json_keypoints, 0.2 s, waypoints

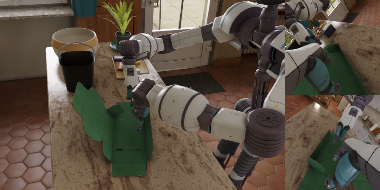R 608 -132 117, 1 -2 -100, 27 96 -1, 42, tips 21 15 153, 21 100 154, 9 54 93. L 628 46 114, 16 -2 -99, 25 97 3, 43, tips 21 -14 153, 21 -102 155, 9 -54 93. Base. Camera 947 1042 938, -27 -79 -55, -95 30 3
{"right": {"points": [606.1, -129.8, 237.3, 599.3, -161.5, 117.7, 615.8, -101.8, 117.0], "thumb": [21.2, 14.7, 153.4], "index": [21.4, 100.2, 154.5], "middle": [8.7, 54.0, 92.7]}, "left": {"points": [608.1, 47.5, 232.6, 635.5, 76.2, 115.1, 619.8, 14.9, 113.5], "thumb": [21.2, -14.3, 152.9], "index": [21.4, -101.9, 154.6], "middle": [8.7, -54.2, 93.1]}, "base": [0.0, 0.0, 0.000]}

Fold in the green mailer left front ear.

{"right": {"points": [629.8, -79.2, 233.1, 622.3, -109.9, 113.5, 637.9, -51.5, 112.7], "thumb": [21.6, 16.9, 153.4], "index": [21.9, 96.7, 154.5], "middle": [8.7, 54.4, 92.5]}, "left": {"points": [592.2, 95.6, 236.1, 623.0, 132.2, 119.5, 604.5, 57.7, 116.5], "thumb": [21.2, -4.2, 152.9], "index": [21.4, -112.1, 154.6], "middle": [8.7, -54.2, 92.6]}, "base": [0.4, -0.1, 0.000]}
